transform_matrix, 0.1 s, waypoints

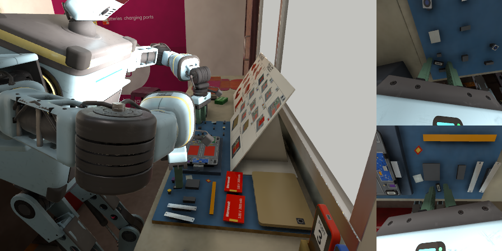R 361 -100 41, 0 0 -100, 23 -97 0, 21. L 374 380 29, 0 0 -100, -41 -91 0, 35. Base. Camera 491 -656 460, -16 90 -40, 99 15 -4
right matrix: 0.974 0.228 0.000 0.361 0.228 -0.974 0.004 -0.100 0.001 -0.004 -1.000 0.041; gripper: 0.021
left matrix: 0.913 -0.408 -0.001 0.374 -0.408 -0.913 0.000 0.380 -0.001 0.001 -1.000 0.029; gripper: 0.035
base: 0.000 0.000 0.000

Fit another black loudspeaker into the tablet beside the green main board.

left matrix: 0.917 -0.399 0.001 0.374 -0.399 -0.917 0.003 0.380 -0.001 -0.003 -1.000 0.025
base: 0.000 0.001 0.000
